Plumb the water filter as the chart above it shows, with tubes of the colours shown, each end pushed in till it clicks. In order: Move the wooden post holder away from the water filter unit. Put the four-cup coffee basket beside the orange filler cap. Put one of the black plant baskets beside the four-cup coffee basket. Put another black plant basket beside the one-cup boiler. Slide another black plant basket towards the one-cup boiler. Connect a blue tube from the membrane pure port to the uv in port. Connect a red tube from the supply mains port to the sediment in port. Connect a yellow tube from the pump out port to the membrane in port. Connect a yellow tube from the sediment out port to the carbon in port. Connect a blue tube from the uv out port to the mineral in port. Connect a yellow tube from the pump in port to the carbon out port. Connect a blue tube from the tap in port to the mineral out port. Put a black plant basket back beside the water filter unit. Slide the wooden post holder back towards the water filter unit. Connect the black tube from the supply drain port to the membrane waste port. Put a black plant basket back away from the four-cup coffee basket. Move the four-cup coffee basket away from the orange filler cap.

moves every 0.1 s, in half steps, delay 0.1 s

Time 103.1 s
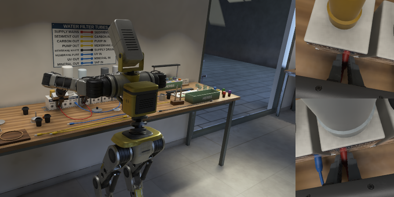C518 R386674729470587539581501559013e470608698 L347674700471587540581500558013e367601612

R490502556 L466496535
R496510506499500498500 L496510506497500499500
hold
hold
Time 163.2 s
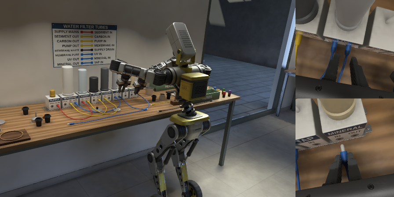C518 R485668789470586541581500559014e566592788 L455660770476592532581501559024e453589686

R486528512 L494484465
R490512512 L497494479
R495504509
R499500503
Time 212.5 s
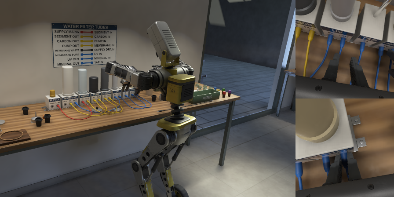C518 R487674803470587540581501559013e567595790 L463657768471587540581500559024e446593684

hold
R500500500
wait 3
R500500500500500500511
hold
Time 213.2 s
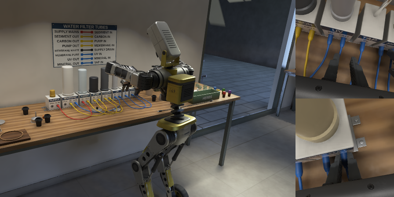C518 R487674803470587540581501559018e567595790 L463657768471587539581500559024e446593684

hold
R505492496 L496498497
R508482489 L494496492
R511466486499504498500 L488490484
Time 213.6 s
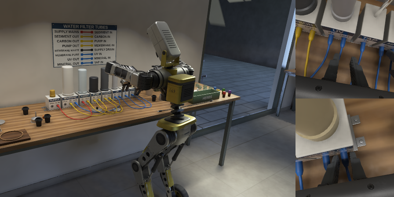C518 R487673802470587540581501559024e568595790 L462656767471587539581500559024e446593683

R515456481497510499540 L478486477
R521456483496520497540 L470480470
R527462491496528495539 L464476462
R538474499494532496500 L459474458
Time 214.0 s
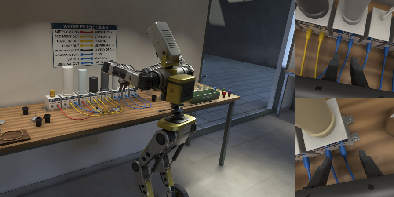C518 R491664799476588541587501550069e571590790 L457653762471587540581500559024e442591678

R550488507492536497500 L456474457
R559496511492536497500 L459474458
R562498512494536496500 L460474459
R561498510494536496500 L466478463
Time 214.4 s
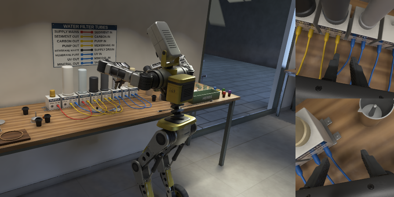C518 R501661800487590541596501528068e575589790 L449648753471587540581500559024e436587667

R561498510492536497500 L472484471
R561498510491536500500 L480488481
R561498510491536500500e538496497 L488492488
R561498510493536499500 L495496494
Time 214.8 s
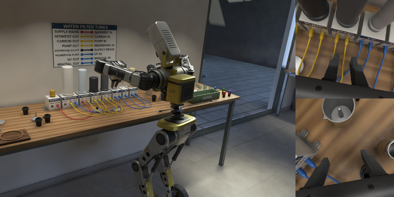C518 R516661802500593536600501497068e584589790 L442643747471587540581500559024e433586658

R561498510493536499500
R561498510492534502500
R558496509492534502500
R558496509492536502500
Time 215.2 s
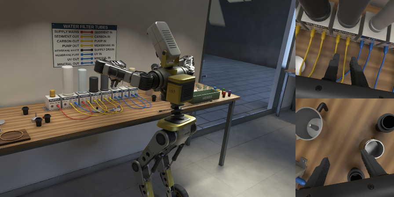C518 R530660805509595529596500470068e593589789 L442643746471587540581500559024e433586657

R558498509492536502500
R558498509495536503500
R558498509495536503500
R558496509494536505500
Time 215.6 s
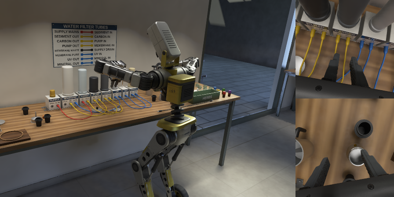C518 R543660807514597521584500445068e604592786 L442643746471587540581500559024e433586657

R558496509494536505500
R554498509495534504500
R549498509495530504500
R537498507496522502500
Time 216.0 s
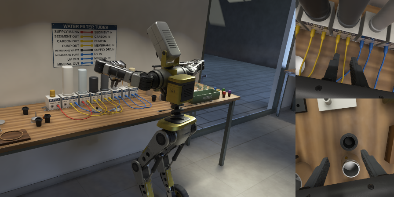C518 R555659809514598513566500425068e614595782 L442643746471587540581500559024e433586657

R522500505498514501500
R510500502498508501500
R504500500
hold
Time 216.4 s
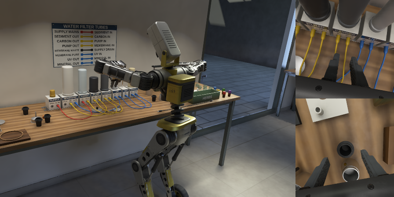C518 R559659810514599510559499419068e619596779 L442643746471587539581500559024e433586657

hold
R500514500
R503530501
R505546502503498501500
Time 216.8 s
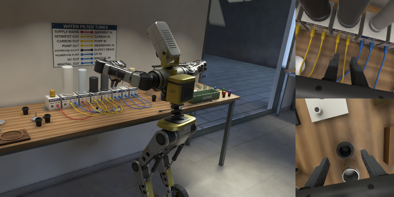C518 R560661810514598510559499419068e619597779 L442643746471587539581500559024e433586657

R506554504
R506548504500500500500
R504534505
R503518501
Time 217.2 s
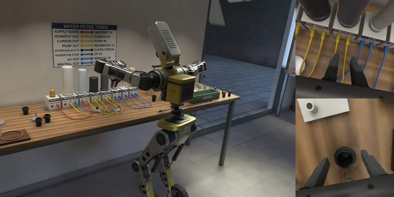C518 R561671810514598511559500419068e618598780 L442643746471587539581500559024e433586657

hold
hold
R500500500500500500497
R500500500500500500496
hold
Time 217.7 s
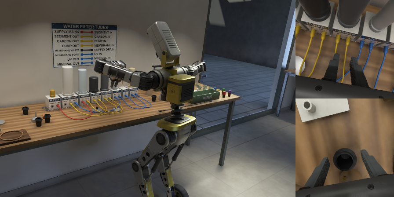C518 R561673810514598511559500419068e618598780 L442643746471587539581500559024e433586657

R500500500500500500497
hold
R500500500500500500497
hold
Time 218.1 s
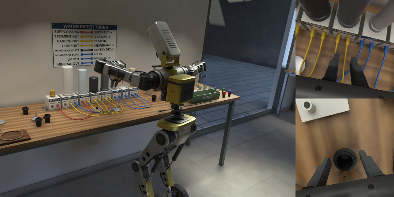C518 R561673810514598511559500419061e618598780 L442643746471587539581500559024e433586657

R500500500500500500497
hold
R500500500500500500497
hold
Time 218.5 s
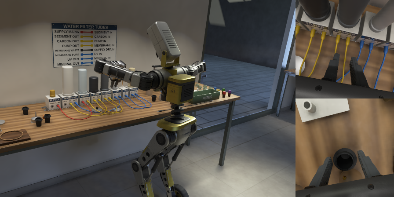C518 R561673810514598511559500419055e618598780 L442643746471587539581500559024e433586657

R500500500500500500497
hold
R500500500500500500497
hold
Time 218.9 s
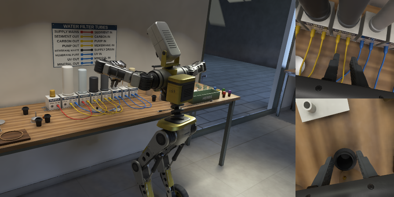C518 R561673810514598511559500419049e618598780 L442643746471587539581500559024e433586657

hold
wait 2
R500486500
R500472500
R500458500
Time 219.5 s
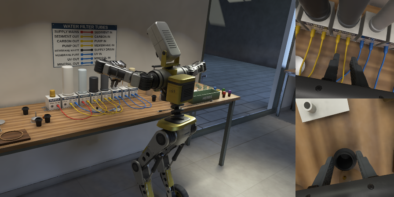C518 R561672811514598511559500419048e618598780 L442643746471587539581500559024e433586657

R500450500
R500446500
R497446499e503488496
R483454493e491482504
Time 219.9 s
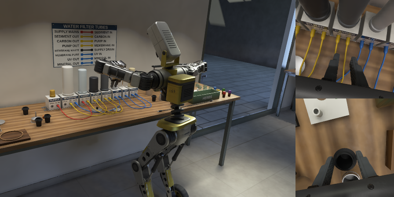C518 R561661811514598511559500419048e620598779 L442643746471587539581500559024e433586657

R464466486
R443482479
R427494474
R419500471
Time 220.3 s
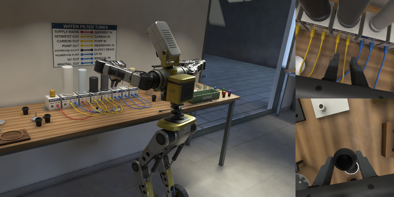C518 R554653808514598511559500419048e615594781 L442643746471587539581500559024e433585657

R418502469
R419500471e424476522
R419500471
R419500471
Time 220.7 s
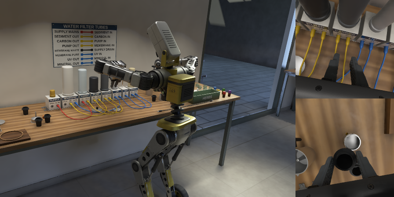C518 R536654801515598511559500419048e599589787 L442643746471587539581500559024e433585657

R418502469
R419500471
R419500471
R419498471
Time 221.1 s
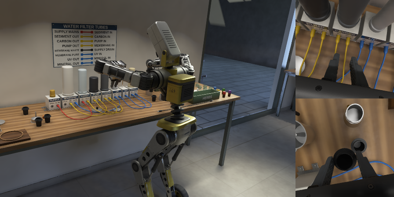C518 R520654795514598511559500419048e581586789 L442643746471587539581500559024e433585657

R419500471e419490489
R419500471
R419498471
R421500470
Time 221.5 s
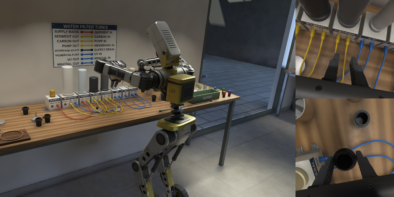C518 R500654788514598511559500419048e562585787 L442643746471587539581500559024e433586657

R423504471
R440516478
R459530485
R479542493
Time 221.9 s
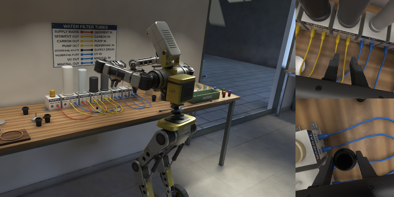C518 R484655781515598510559500419048e546587782 L442643746471587539581500559024e433585657

R493550499
R501552502
R500550500
R500538500
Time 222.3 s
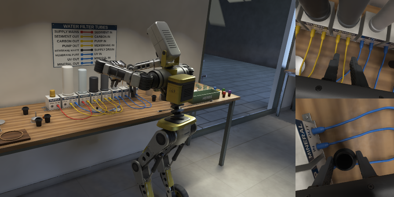C518 R481664781514598510559500419048e543593780 L442643746471587539581500559024e433586657

R500526500
R500516500
R500510500500502500514
hold
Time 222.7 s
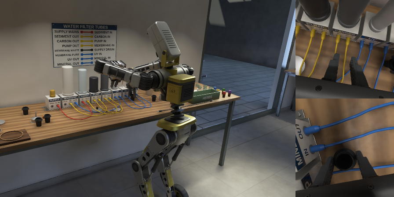C518 R481672780514598511559500419048e542596780 L442643746471587539581500559024e433586657

hold
hold
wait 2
R500494500 L491492491
R499488498 L481482480
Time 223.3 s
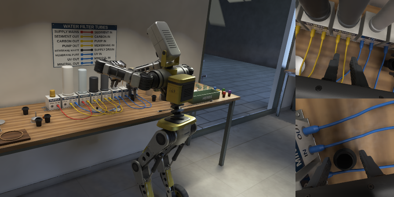C518 R481673780514598510558500419062e542597780 L442643746471587539581500559024e433586657

R496478497498498501500 L464468464
R496468497 L450456449
R496462497 L440446438
R498462496500500500512 L436444433
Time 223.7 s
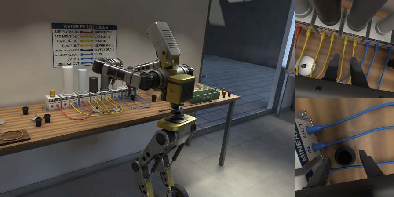C518 R480668780514599510559500419062e542594780 L435637739471587540581500559024e431584647

R503466492 L433444432
R508472489 L436442433e505488428
R508482489 L440446436
R505488493 L445452442
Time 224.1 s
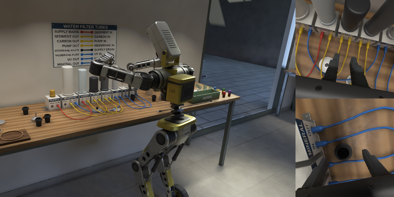C518 R481660778514599510559500419074e544591781 L421624724472587540581500559024e431582630

L457464459
R502500499 L475478477
L490490489
R500500500
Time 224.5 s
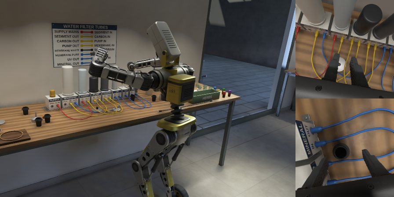C518 R482659777514599510559500419074e544590781 L411616714472587540581500559024e432582621

L498500501
hold
L500500500
R500490500e496482497 L500490500e500486500
